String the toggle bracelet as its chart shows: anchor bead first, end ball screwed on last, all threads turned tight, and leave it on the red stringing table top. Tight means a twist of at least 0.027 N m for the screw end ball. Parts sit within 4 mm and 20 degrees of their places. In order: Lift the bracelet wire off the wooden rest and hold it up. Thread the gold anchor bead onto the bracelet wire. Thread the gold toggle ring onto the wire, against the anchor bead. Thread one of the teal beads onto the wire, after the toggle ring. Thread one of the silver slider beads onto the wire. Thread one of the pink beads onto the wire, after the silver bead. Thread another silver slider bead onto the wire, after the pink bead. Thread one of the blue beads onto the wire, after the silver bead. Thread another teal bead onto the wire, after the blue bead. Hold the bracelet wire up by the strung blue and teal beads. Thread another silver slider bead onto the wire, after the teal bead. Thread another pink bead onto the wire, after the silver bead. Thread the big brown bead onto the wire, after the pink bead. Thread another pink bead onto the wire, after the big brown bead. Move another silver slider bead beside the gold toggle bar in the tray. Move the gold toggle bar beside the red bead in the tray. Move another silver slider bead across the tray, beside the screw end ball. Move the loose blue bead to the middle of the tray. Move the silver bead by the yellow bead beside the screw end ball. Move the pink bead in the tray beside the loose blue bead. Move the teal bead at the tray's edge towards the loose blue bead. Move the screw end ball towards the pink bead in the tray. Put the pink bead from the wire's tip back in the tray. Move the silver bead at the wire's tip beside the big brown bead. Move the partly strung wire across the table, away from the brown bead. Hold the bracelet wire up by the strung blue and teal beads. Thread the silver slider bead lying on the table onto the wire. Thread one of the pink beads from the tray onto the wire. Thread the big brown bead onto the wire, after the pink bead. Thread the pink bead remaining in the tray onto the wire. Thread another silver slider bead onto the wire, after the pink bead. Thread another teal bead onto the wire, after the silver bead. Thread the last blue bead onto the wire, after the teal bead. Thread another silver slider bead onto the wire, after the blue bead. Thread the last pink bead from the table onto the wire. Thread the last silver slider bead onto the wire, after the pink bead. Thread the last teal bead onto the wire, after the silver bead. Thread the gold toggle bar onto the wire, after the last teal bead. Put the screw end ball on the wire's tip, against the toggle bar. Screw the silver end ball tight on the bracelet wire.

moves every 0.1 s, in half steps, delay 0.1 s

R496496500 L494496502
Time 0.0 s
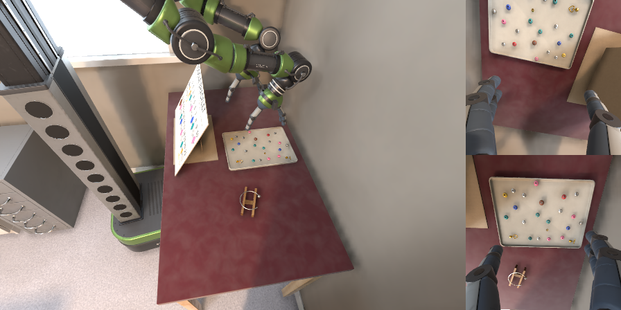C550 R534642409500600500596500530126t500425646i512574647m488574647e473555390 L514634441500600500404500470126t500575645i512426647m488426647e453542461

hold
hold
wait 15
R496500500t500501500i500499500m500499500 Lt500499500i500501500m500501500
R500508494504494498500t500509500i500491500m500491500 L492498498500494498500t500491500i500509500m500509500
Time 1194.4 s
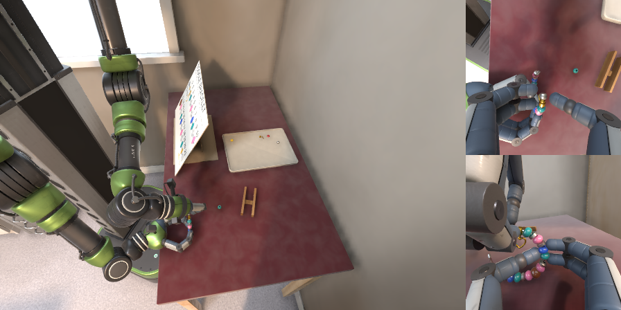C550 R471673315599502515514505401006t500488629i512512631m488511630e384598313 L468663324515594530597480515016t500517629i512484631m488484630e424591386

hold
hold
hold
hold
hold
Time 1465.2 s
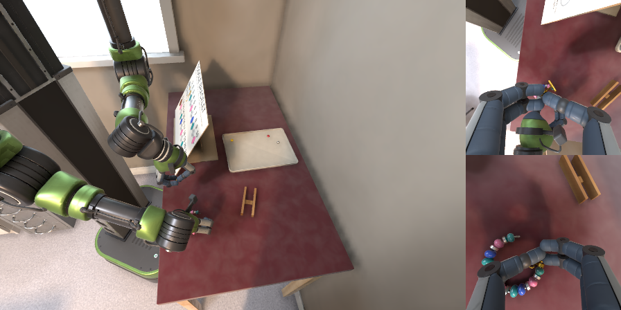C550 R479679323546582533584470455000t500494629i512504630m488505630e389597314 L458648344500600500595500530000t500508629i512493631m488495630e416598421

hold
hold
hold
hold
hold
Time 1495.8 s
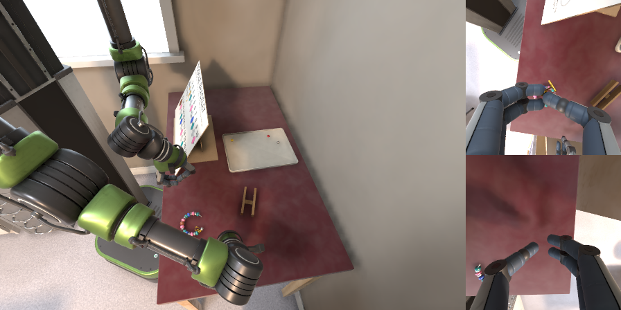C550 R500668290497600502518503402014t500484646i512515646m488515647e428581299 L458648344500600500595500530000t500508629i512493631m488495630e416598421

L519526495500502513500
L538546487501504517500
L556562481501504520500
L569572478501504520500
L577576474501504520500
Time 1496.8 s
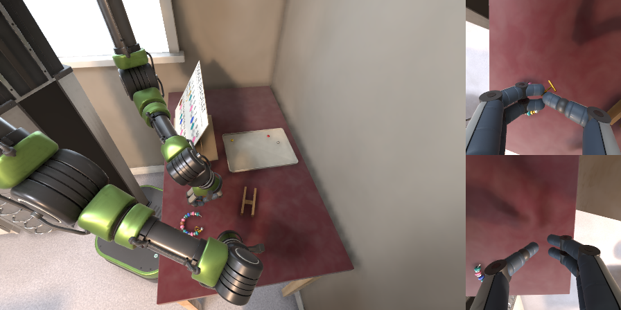C550 R500668290497600502518503402014t500484646i512515646m488515647e428581299 L478670337478597502594521525000t500508629i512493631m488496630e426596404

L540556489501502517500
L521536494
hold
hold
L500500503t500498499i500503498
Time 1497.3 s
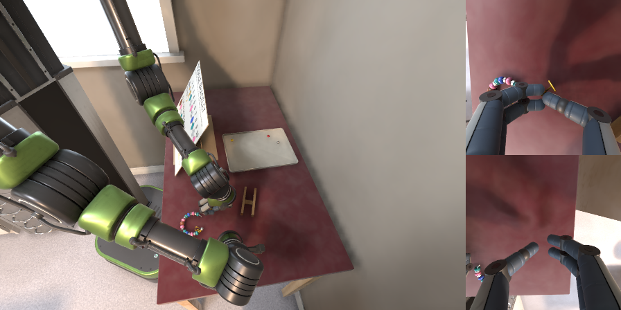C550 R500668290497600502518503402014t500484646i512515646m488515647e428581299 L485680335469595503592530524000t500508629i512493631m488496629e436592394

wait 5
L500500503
hold
hold
hold
L498498501
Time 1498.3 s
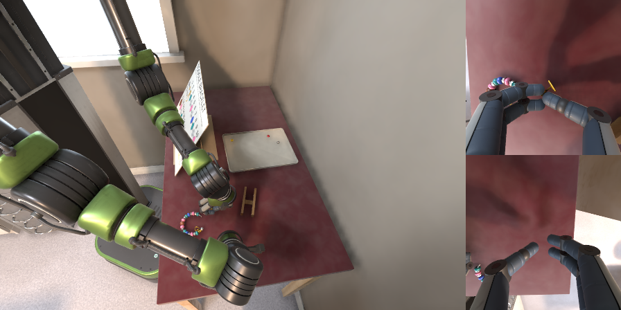C550 R500668290497600502518503402014t500484646i512515646m488515647e428581299 L485680335469595503592529524000t500508629i512493631m488496629e436592394

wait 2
L498504501
L498510501
L498512501
L498512501
hold
L498504501
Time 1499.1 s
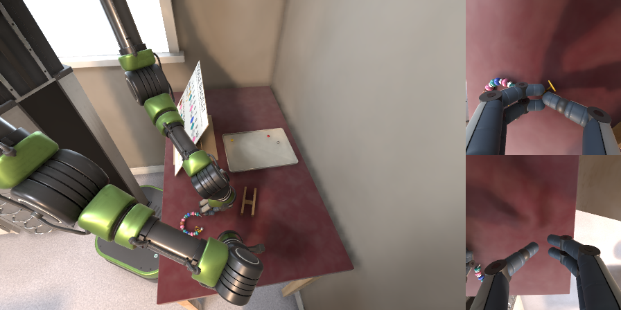C550 R500668290497600502518503402014t500484646i512515646m488515647e428581299 L485681335469595503592530524000t500508629i512493631m488496629e437591393

hold
hold
hold
hold
Lt500499499i500502499
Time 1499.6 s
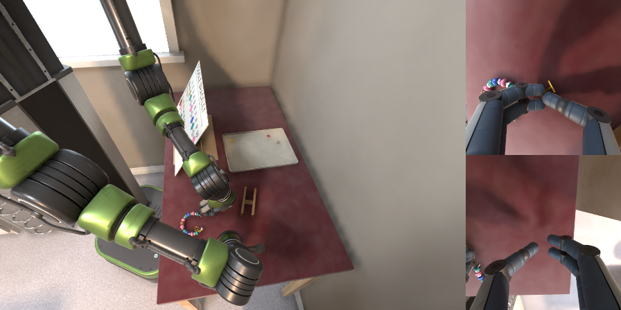C550 R500668290497600502518503402014t500484646i512515646m488515647e428581299 L485682335469595503592529524000t500508629i512493631m488496629e437591393

Lt500499500i500501500
Lt500501500i500499500m500499500
Lt500502500i500498500m500497500
Lt500504500i500496500m500496500
Lt500505500i500495500m500495500
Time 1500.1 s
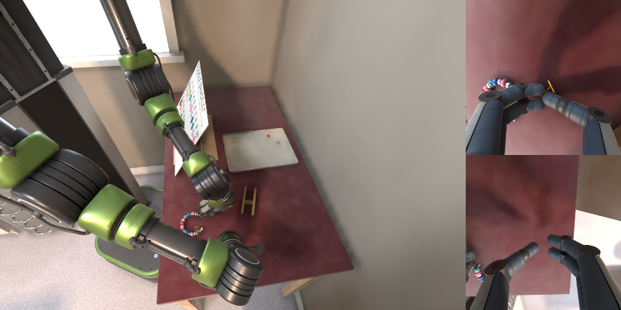C550 R500668290497600502518503402014t500484646i512515646m488515647e428581299 L485682335469595503592529524000t500508629i512492631m488495629e437591393

Lt500507501i500493500m500492501
Lm500492501
hold
Lt500504501
Li500500499
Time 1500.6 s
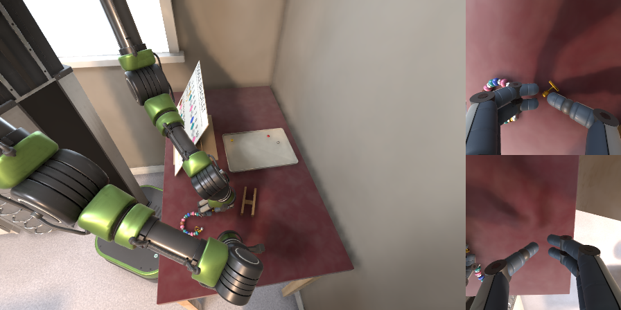C550 R500668290497600502518503402014t500484646i512515646m488515647e428581299 L485682335469595503592529524012t500514629i512485631m488486630e437591393

hold
Lt500504501i500500499m500499500
L500494503t500504501i500499500
L498488501t500505501
L498478501
L498468501t500501500
L498462501t500498500
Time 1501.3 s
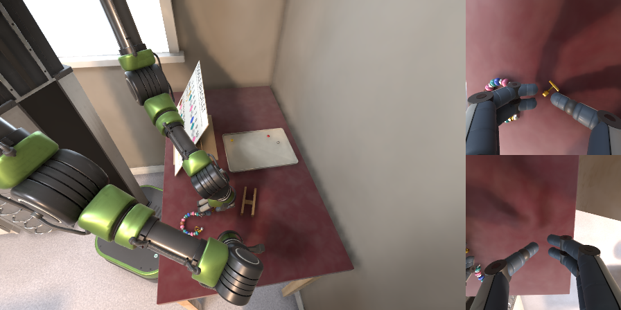C550 R500668290497600502518503402014t500484646i512515646m488515647e428581299 L485681335469595503592529524019t500520630i512484630m488484630e437592393

L498462501
L498472501t500498500
hold
hold
hold
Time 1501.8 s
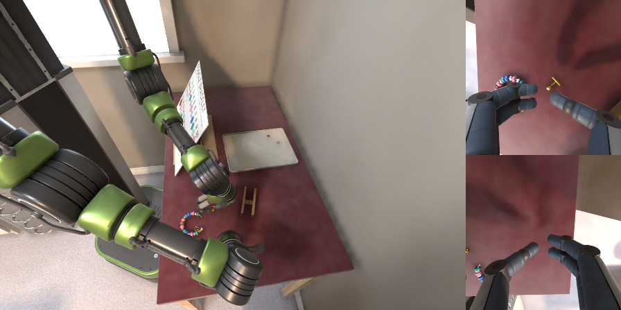C550 R500668290497600502518503402014t500484646i512515646m488515647e428581299 L485675335469595503592529524017t500518629i512484630m488484630e435592395

hold
Rt500497501i500503501m500503501
Rt500483505i500517505m500517505
Rt500465505i500537505m500538505
Rt500452500i500551500m500547500
Rt500457495m500543495
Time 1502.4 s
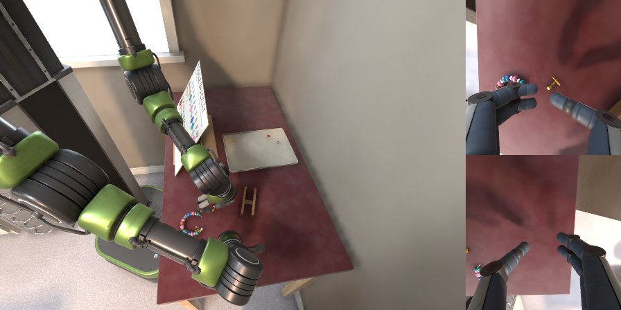C550 R500668290497600502518503402060t500461651i512538652m488538652e428581299 L485675335469595503592529524017t500518629i512484630m488484630e435592395

Rt500472494i500527494m500528494
hold
hold
hold
Rt500509500i500492500m500491500 L509488505495490507500
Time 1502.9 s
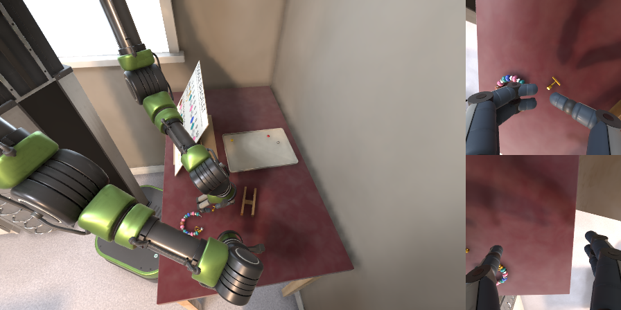C550 R500668290497600502518503402126t500425645i512573647m488574646e428581299 L485675335469595503592529524017t500518629i512484630m488484630e435592395

R498498501500498500500t500512500i500488500m500488500 L524478511490476513500
R498498501500492500500t500512500i500488500m500488500 L557466523485456520500
R498498501502482499500t500511500i500489500m500489500 L588460537485438523500
R498498504500470497500t500512500i500489500m500488500 L612458554486426521500
R498498504500458497500t500511500i500488500m500488500 L622460566487420518500
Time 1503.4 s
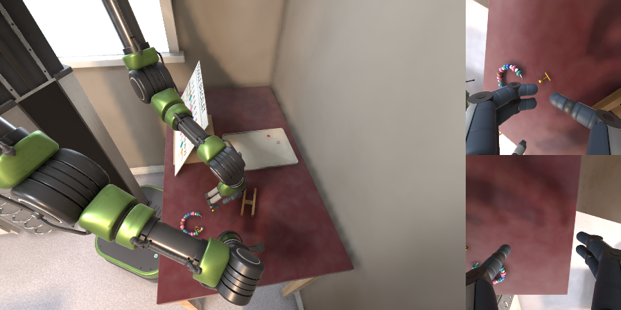C550 R500668290497600502521503402104t500439646i512559647m488560647e429581298 L491671337462592491584538538017t500518629i512484630m488484630e439592396

R499498506497452497500t500511500i500489500m500489500 L623464573488418514500
R498500507499448498500t500511496i500488495m500488495 L618470580490416510500
R495502509499448498500t500511492i500488491m500488491 L610476583492416506500
R495502509499446498500t500513486i500487485m500487485 L602480585495414504500
R493504511497446500500t500512487i500489488m500489488 L592484585495414504500
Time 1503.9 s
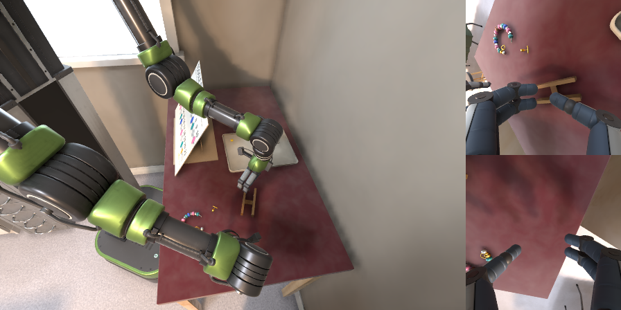C550 R500669291499600501552502414063t500459641i512538641m488538641e434578299 L516664351467586461545550574017t500518629i512484630m488484630e451589400

R494504512497446500500t500512491i500490492m500490492 L584486586497414503500
R494506515496448498500t500511496i500491497m500491497 L578488584496414501500
R493508516499448498500t500502498i500499499m500499499 L570490585497414500500
R489508519499448498500t500503500i500497500m500497500 L562494581497414500500
R491508520497446500500t500502500i500499500m500499500 L555496579497414500500
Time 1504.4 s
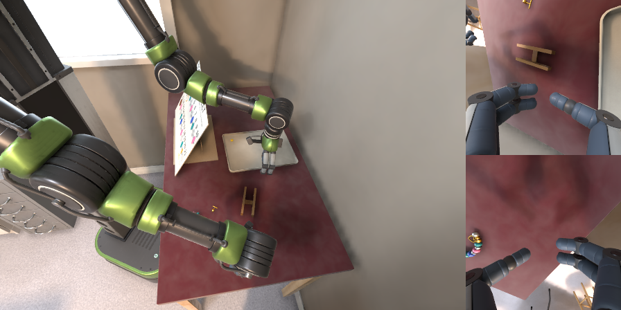C550 R499671293500600499578500438037t500473629i512526630m488526630e438575301 L533662366493584447498553585017t500518629i512484630m488484630e456588407

R488510523497446500500t500505498i500497499m500497499 L548498576497414500500
R487512526496446498500t500501500i500499500m500499500 L544500575496414498500
R486512527497448500500t500502499i500498499m500498499 L540502573497414500500
R483512529497448500500t500500501i500500501m500500501 L535502569497414500500
R484512531497448500500t500503500i500498500m500498500 L533502566496414501500
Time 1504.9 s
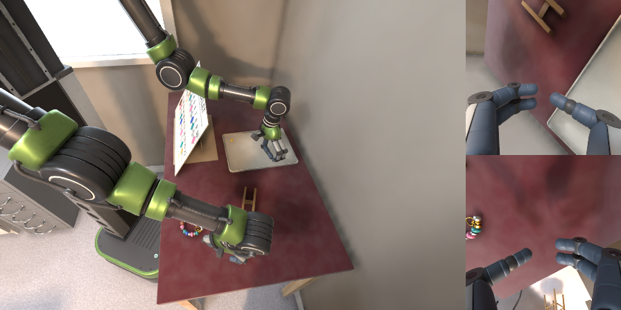C550 R498673298501600498595499468031t500476629i512524630m488524630e439575306 L543662381523583450453555569017t500518629i512484630m488484630e455589412

R483512534497448500500t500503499i500498500m500498500 L529504562496414501500
R480514536497448500500t500499500i500499500m500499500 L525504560496412501500
R480514539497446500500 L522506557496412501500
R480512542497446500500t500498501 L520506553493412501500
R477512544496446501500t500499501 L518506552491414502500
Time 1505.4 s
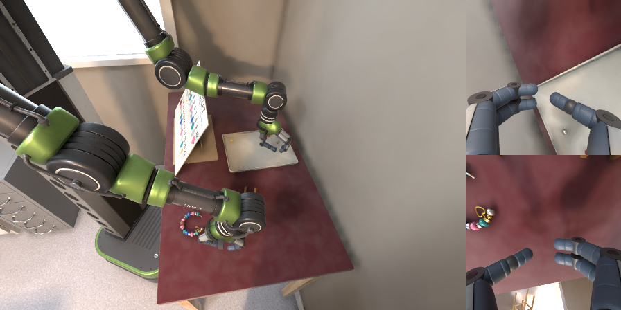C550 R495676304502600497600498503029t500476629i512523630m488523630e436578312 L550663393547582468423556531017t500518629i512484630m488484630e453590415

R476510547496448501500 L516506549490414503500
R476510550496448501500 L516508546491414505500
R476508553497448500500 L514508543489414506500
R474506554497448500500 L513508538489414506500
R474504557498446501500 L512508537488414507500
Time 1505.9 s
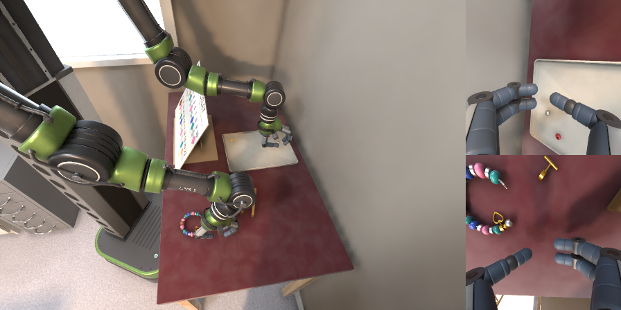C550 R491678313502600495594499534030t500476630i512523630m488523630e429583318 L553665402556582491417555486017t500518629i512484630m488484630e452591417

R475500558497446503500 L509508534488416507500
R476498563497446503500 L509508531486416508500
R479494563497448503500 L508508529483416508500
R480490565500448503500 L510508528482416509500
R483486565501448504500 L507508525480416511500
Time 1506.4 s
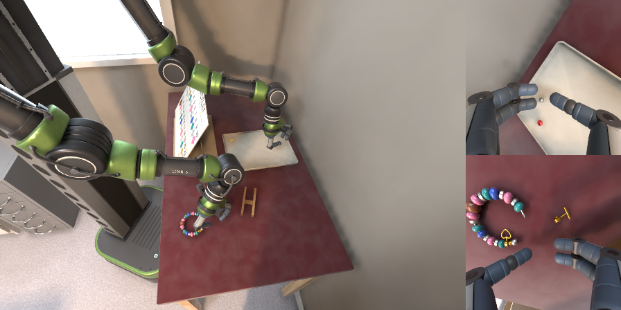C550 R487678325503600494575502567030t500476630i512523630m488523630e421587324 L556667409549586516440546435017t500518629i512484630m488484630e455590417

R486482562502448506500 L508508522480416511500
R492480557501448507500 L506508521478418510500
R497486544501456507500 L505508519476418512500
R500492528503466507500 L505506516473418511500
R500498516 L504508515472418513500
